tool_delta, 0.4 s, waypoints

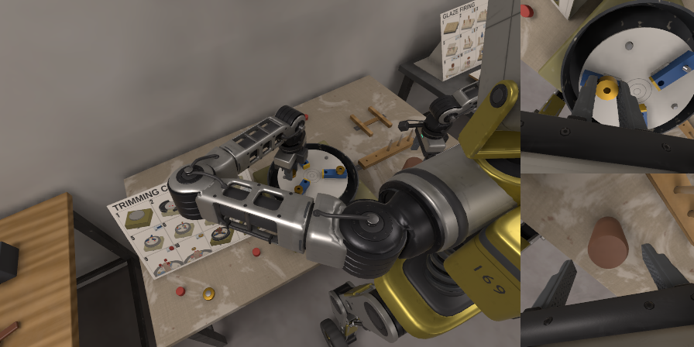R 444 763 579, 0 100 0, 8 0 100, 84. L 16 666 486, 0 100 0, 48 0 88, 26. Base. Camera 895, -10 80 59, 99 12 0

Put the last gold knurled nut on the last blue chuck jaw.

R500500500500500500500 L518588474499500431474 B500500500
